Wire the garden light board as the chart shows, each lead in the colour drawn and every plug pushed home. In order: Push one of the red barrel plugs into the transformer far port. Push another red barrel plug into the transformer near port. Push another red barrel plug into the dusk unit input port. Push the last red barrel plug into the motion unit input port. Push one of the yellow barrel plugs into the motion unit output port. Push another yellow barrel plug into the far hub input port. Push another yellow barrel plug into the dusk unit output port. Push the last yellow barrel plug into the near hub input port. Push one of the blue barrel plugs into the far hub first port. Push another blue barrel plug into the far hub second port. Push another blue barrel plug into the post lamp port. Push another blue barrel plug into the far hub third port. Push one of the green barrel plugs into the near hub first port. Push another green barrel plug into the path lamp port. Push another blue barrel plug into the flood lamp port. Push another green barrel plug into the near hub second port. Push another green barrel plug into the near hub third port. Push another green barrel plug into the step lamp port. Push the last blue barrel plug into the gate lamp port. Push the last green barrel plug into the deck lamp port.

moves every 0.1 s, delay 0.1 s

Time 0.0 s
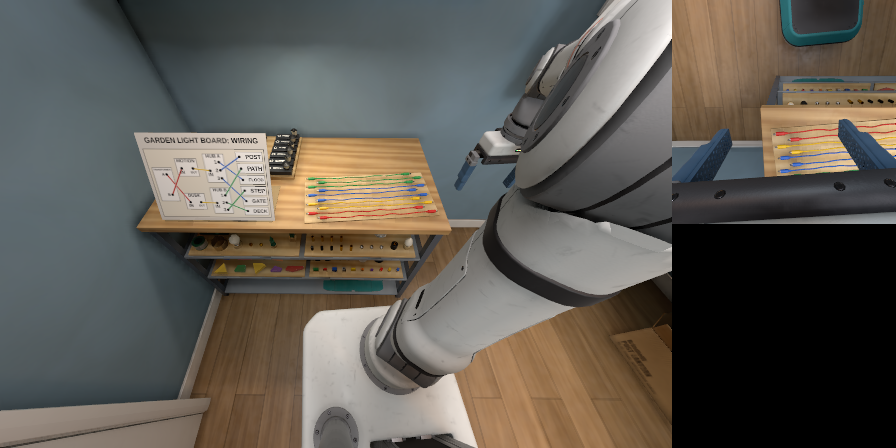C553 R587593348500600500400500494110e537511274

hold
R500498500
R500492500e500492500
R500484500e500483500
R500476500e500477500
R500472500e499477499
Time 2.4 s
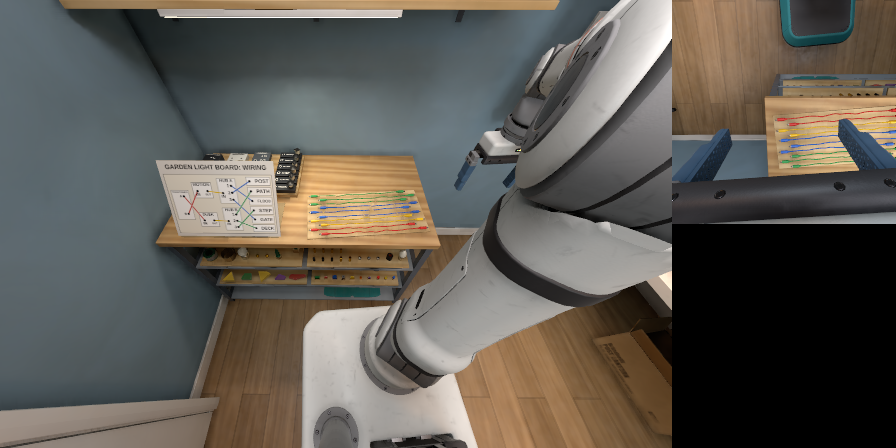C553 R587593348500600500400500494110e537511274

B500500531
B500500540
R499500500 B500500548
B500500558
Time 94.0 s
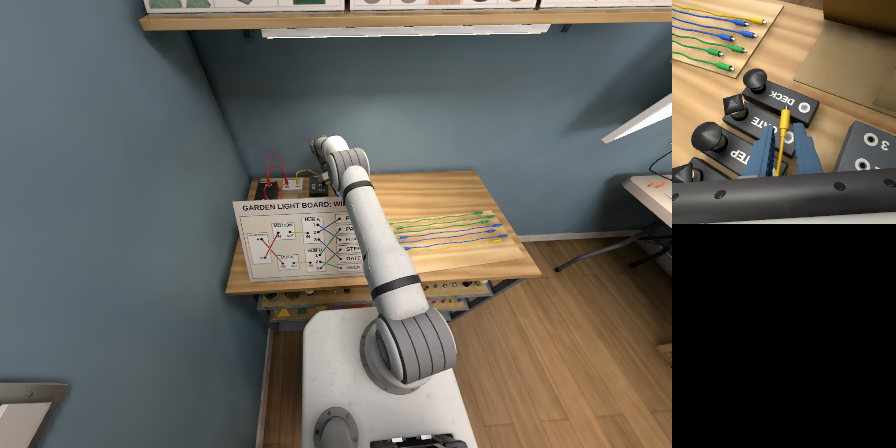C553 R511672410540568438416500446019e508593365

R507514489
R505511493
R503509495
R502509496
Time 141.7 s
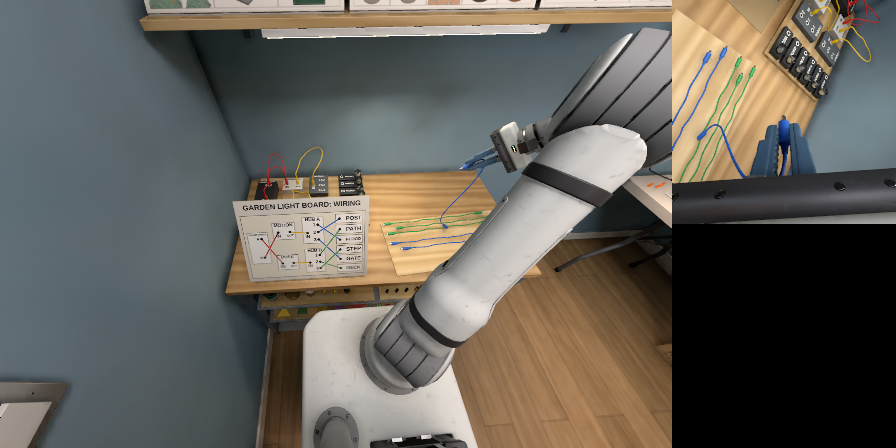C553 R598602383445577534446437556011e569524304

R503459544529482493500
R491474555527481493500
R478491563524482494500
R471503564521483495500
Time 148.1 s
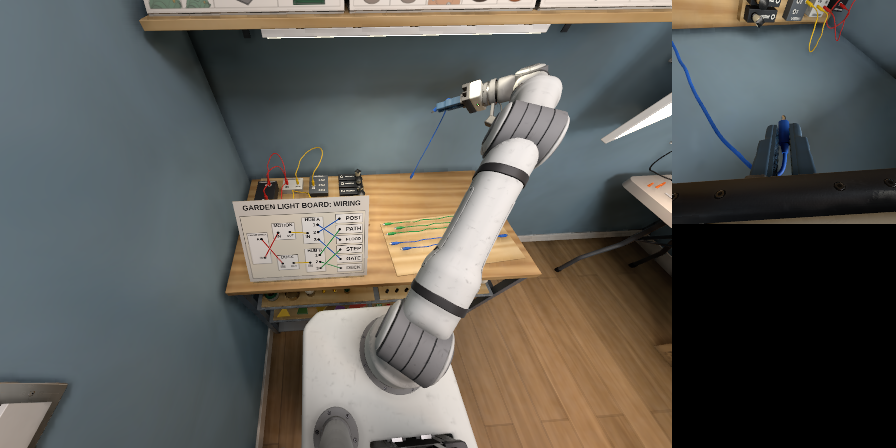C553 R588592441427551545432442455011e579553338

hold
hold
hold
hold
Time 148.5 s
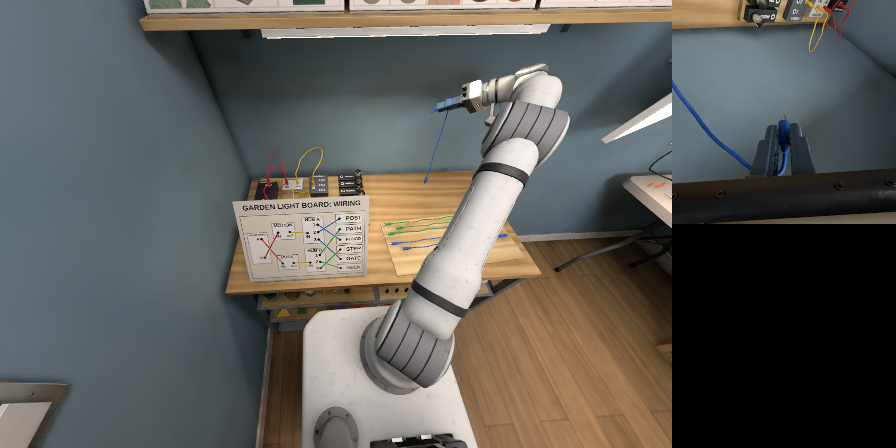C553 R588592441427551545432442455011e579553338

hold
hold
hold
hold
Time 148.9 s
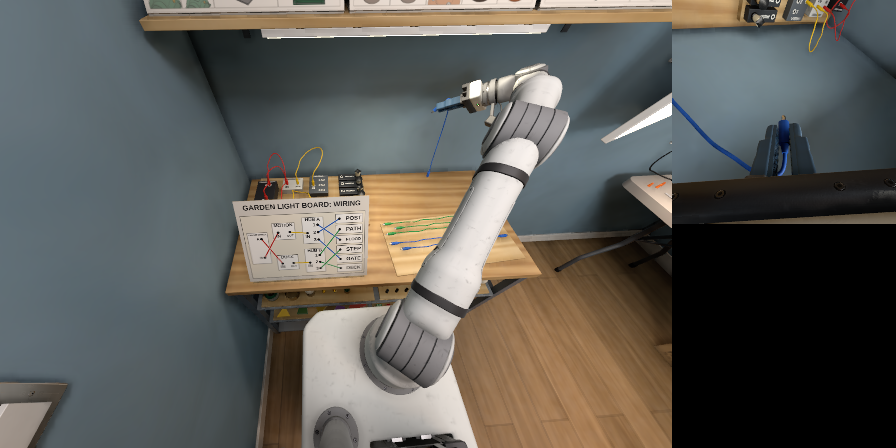C553 R588592441427551545432442455011e579553338

hold
hold
hold
hold
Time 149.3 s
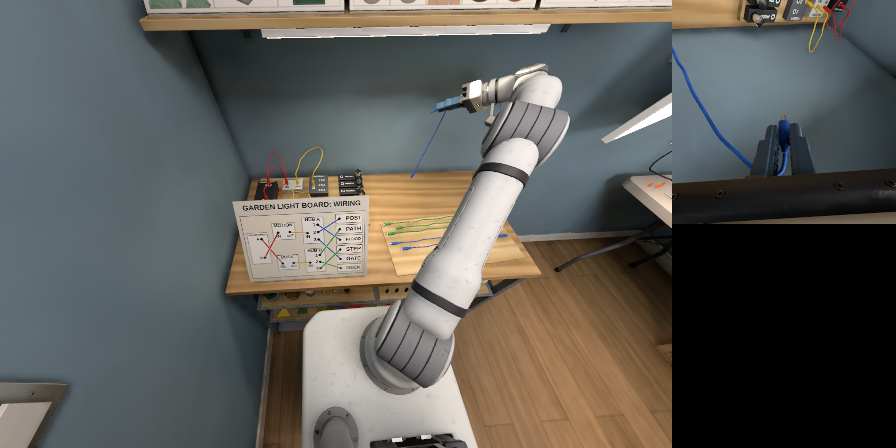C553 R588592441427551545432442455011e579553338

hold
hold
hold
hold
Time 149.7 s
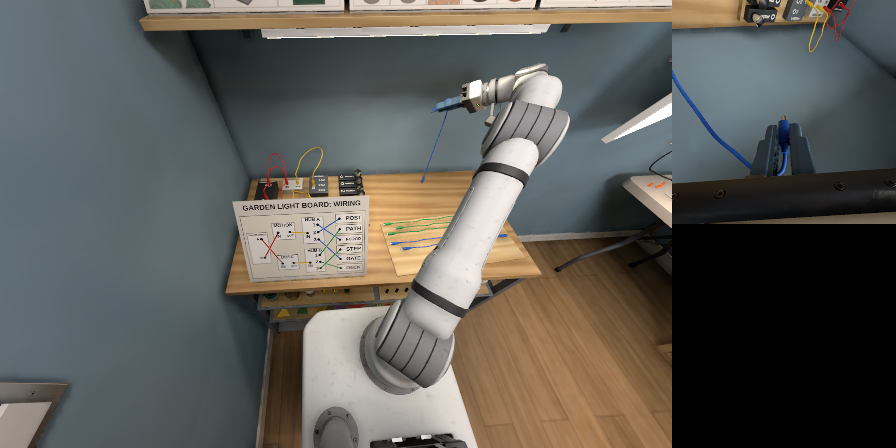C553 R588592441427551545432442455011e579553338

hold
hold
hold
hold
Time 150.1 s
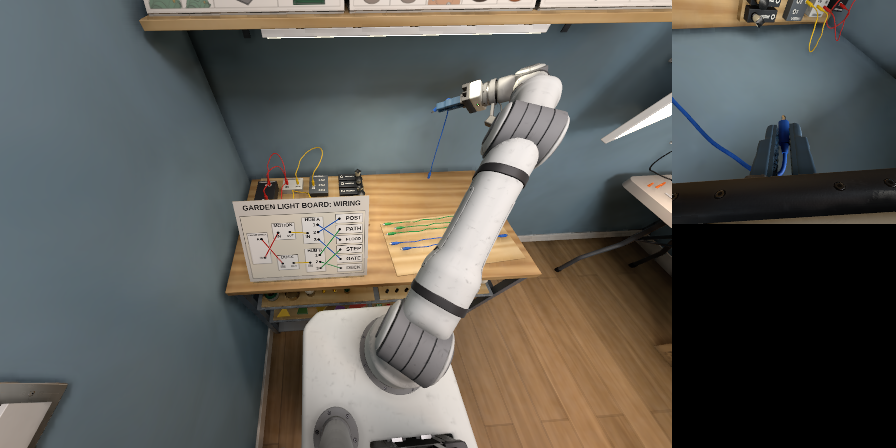C553 R588592441427551545432442455011e579553338

hold
hold
hold
hold
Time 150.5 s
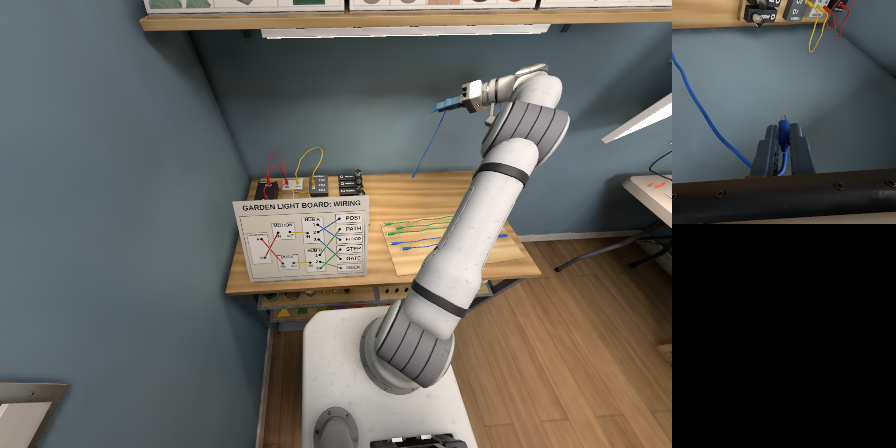C553 R588592441427551545432442455011e579553338

hold
hold
hold
hold
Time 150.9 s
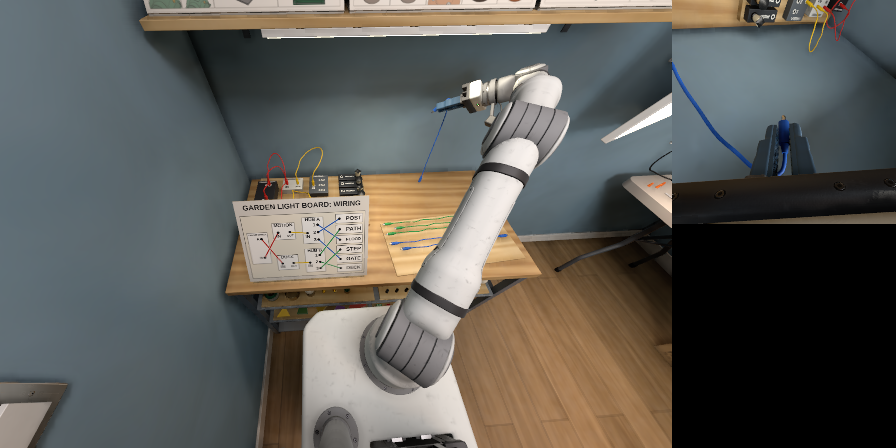C553 R588592441427551545432442455011e579553338

hold
hold
hold
hold
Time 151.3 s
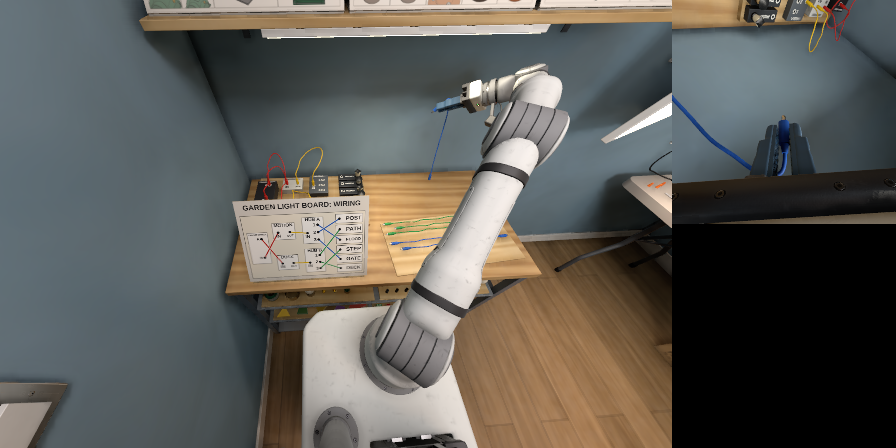C553 R588592441427551545432442455011e579553338

hold
hold
hold
hold
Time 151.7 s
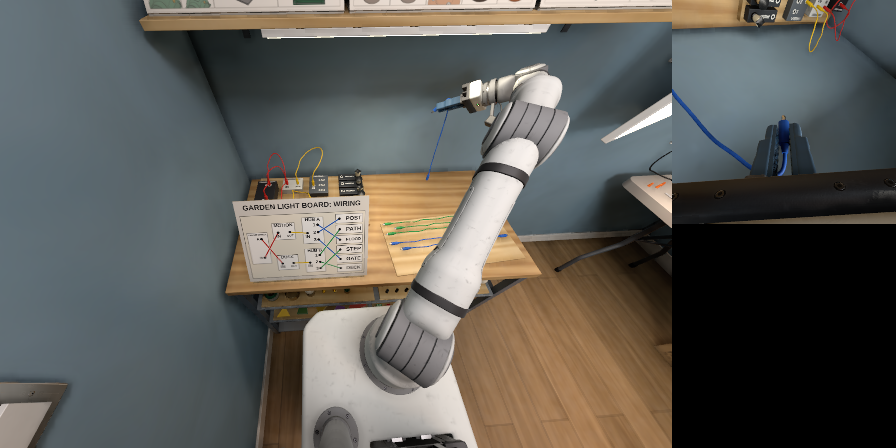C553 R588592441427551545432442455011e579553338

hold
hold
hold
hold
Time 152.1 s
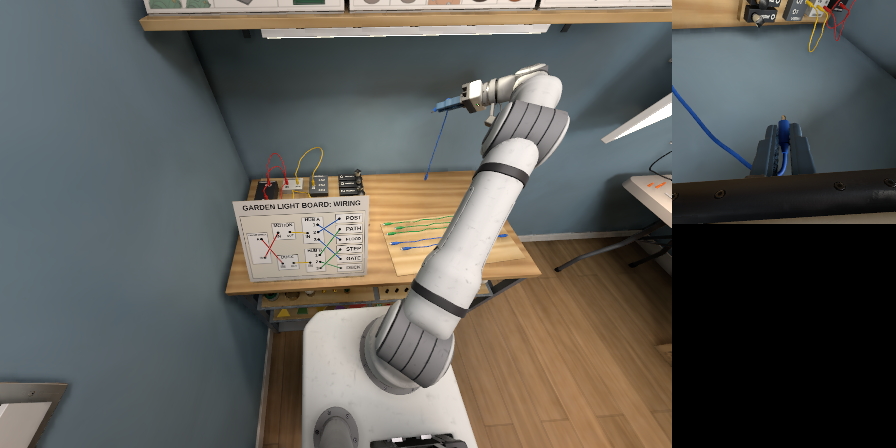C553 R588592441427551545432442455011e579553338

hold
hold
hold
hold
